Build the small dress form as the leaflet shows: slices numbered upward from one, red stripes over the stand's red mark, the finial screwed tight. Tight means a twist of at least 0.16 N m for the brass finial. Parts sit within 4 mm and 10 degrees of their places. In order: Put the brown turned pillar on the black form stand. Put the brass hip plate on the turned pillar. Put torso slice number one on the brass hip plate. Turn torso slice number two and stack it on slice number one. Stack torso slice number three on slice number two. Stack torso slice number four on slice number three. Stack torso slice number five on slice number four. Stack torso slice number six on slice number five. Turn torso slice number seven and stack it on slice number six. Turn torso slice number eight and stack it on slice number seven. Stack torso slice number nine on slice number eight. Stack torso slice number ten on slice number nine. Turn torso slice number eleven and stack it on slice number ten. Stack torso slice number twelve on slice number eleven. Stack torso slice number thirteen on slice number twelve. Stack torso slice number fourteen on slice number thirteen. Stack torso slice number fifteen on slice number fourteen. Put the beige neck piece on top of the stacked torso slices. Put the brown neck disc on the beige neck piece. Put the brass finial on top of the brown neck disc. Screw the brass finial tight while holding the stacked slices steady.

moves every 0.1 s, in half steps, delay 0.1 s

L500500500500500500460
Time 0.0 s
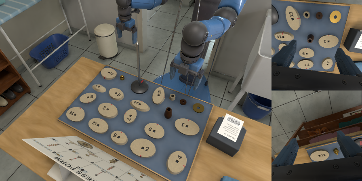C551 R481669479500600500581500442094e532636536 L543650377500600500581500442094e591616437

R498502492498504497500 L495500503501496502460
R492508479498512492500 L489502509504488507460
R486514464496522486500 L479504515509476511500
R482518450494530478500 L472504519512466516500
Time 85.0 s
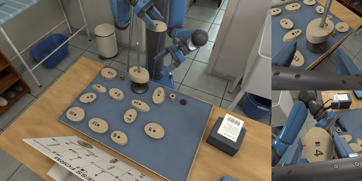C551 R523630453567561458453492412073e472663516 L521670422419554480476500597093e554674504

hold
hold
hold
hold
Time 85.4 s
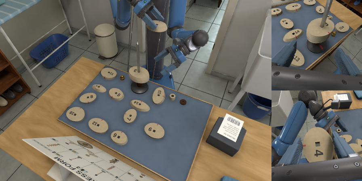C551 R523630454567561458453492412073e472663516 L521670422419554480476500597093e554674503

R501500497
hold
hold
R489494490
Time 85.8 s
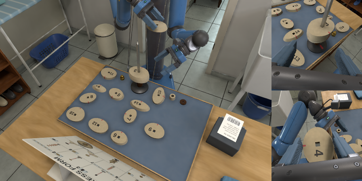C551 R523630453567561458453492412073e472663516 L521670422419554480476500597093e554674503

R477486473
R464478448
R452472425500498500500
R446468412
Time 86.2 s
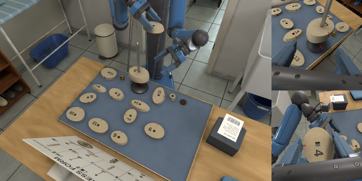C551 R517627445567562459453492412073e470660511 L521670422419554480476500597093e554674503

R443468409498500501500
R443474414
R441482421
R455496441500502500500
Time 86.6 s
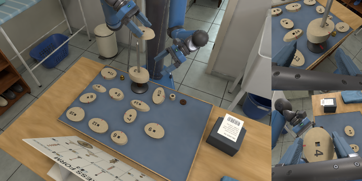C551 R504621425567562459454492412073e463651497 L521670422419554480476500597093e554674503

R471510465
R486512484
hold
hold
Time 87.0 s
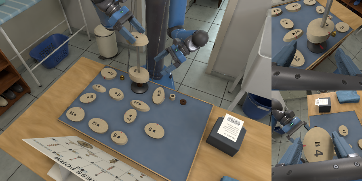C551 R499622418567562459453492412073e459648493 L521670422419554480476500597093e554674503

hold
R501506497
R502512495502502499500
R503518497
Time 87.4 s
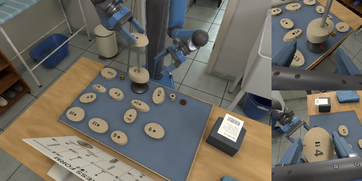C551 R499623418567562459453492412073e459648494 L521670422419554480476500597093e554674503

R502524499
R501530502
R501534502
R500552500
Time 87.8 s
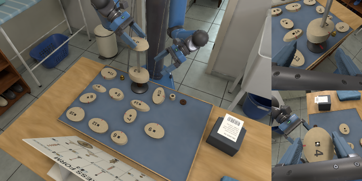C551 R499629418567562459452493412073e460651496 L521670422419554480476500597093e554674503

R500572500
R500586500
R500594500
R500600500
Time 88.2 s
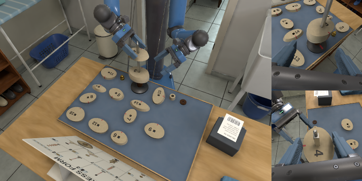C551 R499645418567562459453493412073e460657504 L521670422419554480476500597093e554674503

R500598500
R500584500
R500566500
R498546501
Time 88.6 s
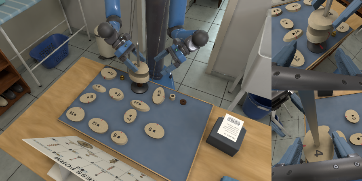C551 R499665418567562459453493412073e459663514 L521670422419554480476500597093e554674503

R498528501500500500517
R500514500
hold
hold
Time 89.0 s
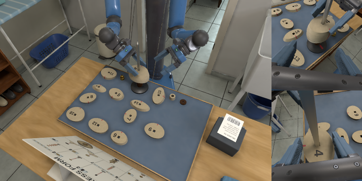C551 R499671418567561459453493412077e459664516 L521670422419554480476500597093e554674503

hold
hold
hold
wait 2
R486486508 L497486484485508491487
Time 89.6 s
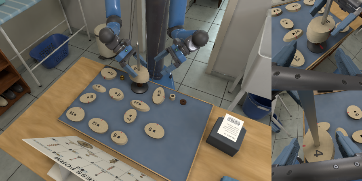C551 R499671418567562459453493412090e459664516 L521670422419554480476500597093e554674503

R470474517 L492472466469516483500
R455470522 L485456450453524473500
R446472526499502498500 L477444442440530463500
R431486532501506497500 L471438443436534458500
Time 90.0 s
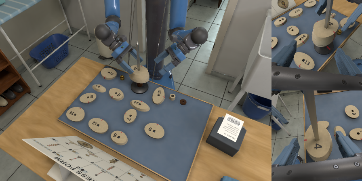C551 R493666421567562458452493412090e457665517 L520664415423560477489523597093e555673495

R417504539502510499500 L464438448436538458500
R412514543501512497500 L458438453437538456500
R413522547501512497500 L454440461438538453500
R418526551501514497500 L451444469442540451500
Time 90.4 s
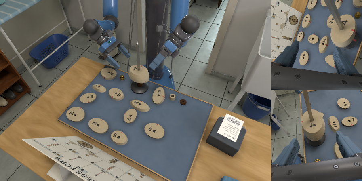C551 R476666429565561454446494416090e452668525 L512651403436569465528563572080e552670478

R419526555500516496500 L448450475444542448500
R424526560500516496500 L440454478446542447500
R426528565500518496500 L436456482447542445500
R432526569500520496500 L433466488451542443500
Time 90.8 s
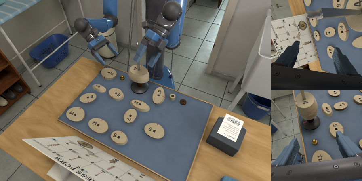C551 R458672441561559447437496423090e451671538 L500640397451573452571566527080e541665466

R436524574500520496500 L433478492456542439500
R444520577499520494500 L436492498463544435500
R452518576499520494500 L440504502470544432500
R466514561498516496500 L446518506478542431500
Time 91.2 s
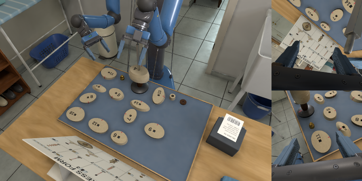C551 R444677457555556438425498433090e456674553 L485635395467574441594527482080e527660464

R479508542499512498500 L449526509484540433500
R491504519 L455532511491540434500
R498502505500502500500 L459538511495538434500
L464542513499536437500
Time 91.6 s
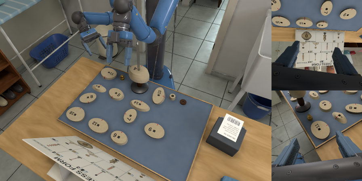C551 R439679467550554432420499440090e462674560 L474640397488578438584475452080e516657468

L469544514503536437500
L473546514506536438500
L476548515508536440500
L480550513513536440500
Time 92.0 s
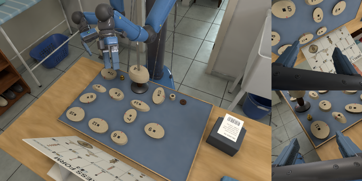C551 R438679467549554432419499441090e462674560 L467650400509579440548444433080e510655472

L483554512516534441500
L488556512516534443500
L492556512518534442500
L497556512523532442500
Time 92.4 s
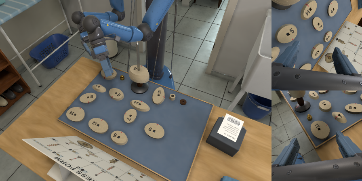C551 R438679467549554432419499441090e462674560 L463662403530577443500441420080e505654474

L501558513526530445500
L506560513529528448500
L510562509529526448500
L512564503531528451500
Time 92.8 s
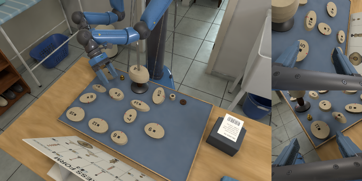C551 R438679467549554432419499441090e462674560 L463675405549570449459466415080e502651475

L513566499531528456500
L511558495523522468500
L508544494515514480500
L505524498509508492500
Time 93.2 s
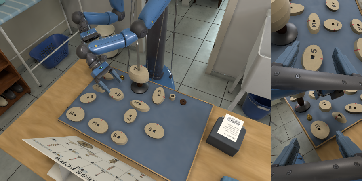C551 R438679467549554432419499441090e462674560 L465689405562562452438501422080e498648473

hold
hold
hold
hold
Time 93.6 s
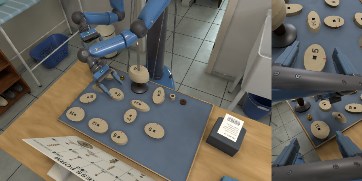C551 R438679467550554432419499441090e462674560 L466692405563561452435507424080e498648473

L498520501
L498540501500498500500
L500544500
L500536500
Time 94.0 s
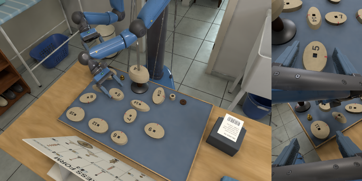C551 R438679467549554432419499441090e462674560 L466698405563561453436507424080e497647472

L500520500
hold
hold
L501500502500500500482
hold
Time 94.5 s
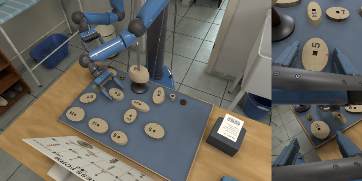C551 R438679467550554432419499441090e462674560 L466701405563561453436507424080e496645471

hold
hold
hold
hold
hold
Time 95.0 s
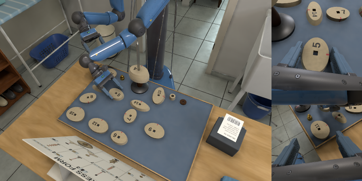C551 R438679467550554432419499441090e462674560 L466701405563561453436507423067e496645471

hold
L500500500500500500495
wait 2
L500482500499500503500
L498464501498498505500
L491464504494488516500
L481472506490478526500
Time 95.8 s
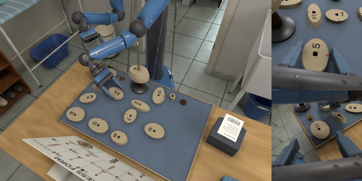C551 R438679467550554432419499441090e462674560 L466698405562562452436505423065e497647472

L471478508486470537500
L463484510483464545500
L461486511483462547500
L459486511486460548500
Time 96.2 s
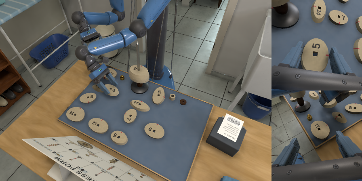C551 R438679467550554432419499441090e462674560 L460693407553573458456481412065e497647472

L458486514490458546500
L458484514491458545500
L455482513492456543500
L454482514494456542500
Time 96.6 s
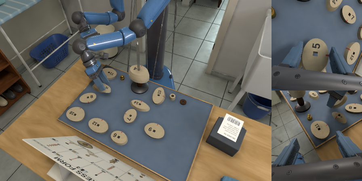C551 R438679467550554432419499441090e462674560 L451690410538586465495464407065e497646471

L454478516497454543500
L455478517499454542500
L455474517502454539500
L456472519503454538500
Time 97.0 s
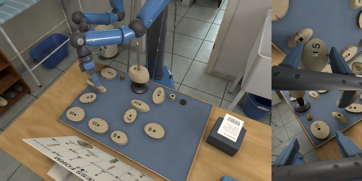C551 R438679467550554432419499441090e462674560 L440685413520594472538467414065e496645470

L456470519506452539500
L454468520510452537500
L457464521513452536500
L457460521515452535500
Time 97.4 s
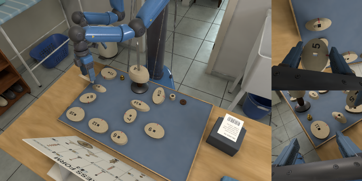C551 R438679467550554432419499441090e462674560 L430679417500598480573486433065e495643469

L458458523516454532500
L458456525520454531500
L459454527524454529500
L462452528525454528500
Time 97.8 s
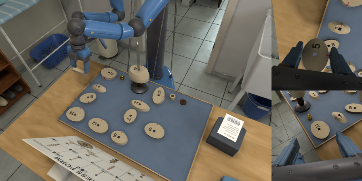C551 R438679467550554432419499441090e462674560 L421670422481598490592514464065e495642468

L465450529527454527500
L465446529531456526500
L467442530532458523500
L471440533536458521500
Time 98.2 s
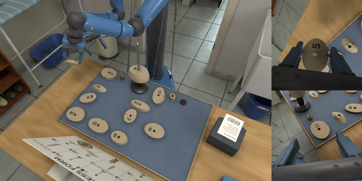C551 R438679467550554432419499441090e462674560 L413659429463593500593537502065e494640467

L471440534537460521500
L474438535539462520500
L479434536542464516500
L483432536546464515500
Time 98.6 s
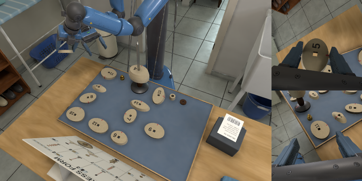C551 R438679467550554432419499441090e462674560 L406645436448585511580544541065e493639466

L484430538547466512500
L488430538548470510500
L492430541550472509500
L495434539549474507500
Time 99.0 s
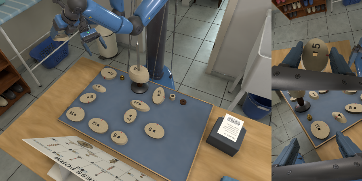C551 R438679467550554432419499441090e462674560 L403630444436573524561530573065e492637464

L498446531538482503500
L501462522527490501500
L500480511513494501500
L501494502504498500500
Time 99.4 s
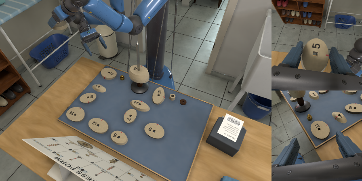C551 R438679467550554432419499441090e462674560 L402618451430562534549508587065e492636464

hold
hold
hold
B499504500
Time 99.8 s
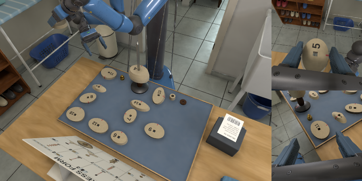C551 R438679467550554432419499441090e462674560 L402618451429562535548506587065e492636463

B497512500
B494521500
B492529500
B491537500
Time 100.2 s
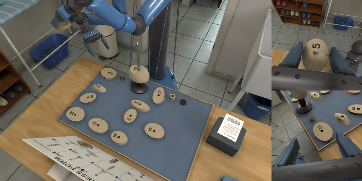C551 R444679465550554432420500441090e467674559 L408618450430562535548506587065e497636462

B489543500
B487548501
B486551501
B486554500
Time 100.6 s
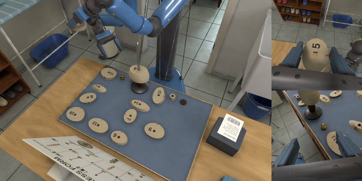C551 R464679460550554432420499441090e485674554 L428618444429562534548506587065e515636457

B486555500
R502498499 B486555500
B486553500
B487550500
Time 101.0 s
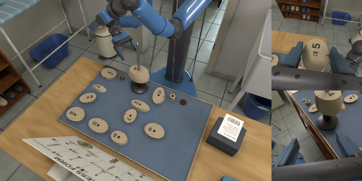C551 R489679454550554432420499441090e509674548 L453618438429562534548507587065e540636451

B488546501
B489540501
B491534500
B493527500
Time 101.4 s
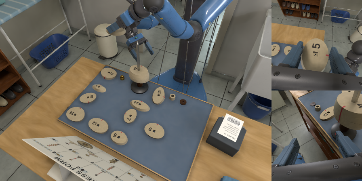C551 R509679449550555432420499440090e530674543 L473617433429561534548507587065e560636446

B495518500
B498509500
hold
hold
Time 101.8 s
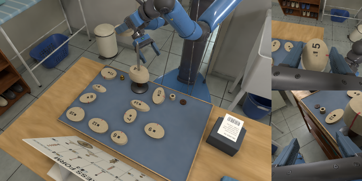C551 R516678447550555432420499440090e538674540 L480617431429561534548507587065e569636444

hold
hold
hold
L516498491
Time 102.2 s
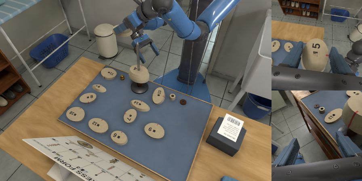C551 R515679447550554432420499440090e538674540 L478618431429562534548506587065e568636444

L526498480
L542500466
L556502458
L559508459
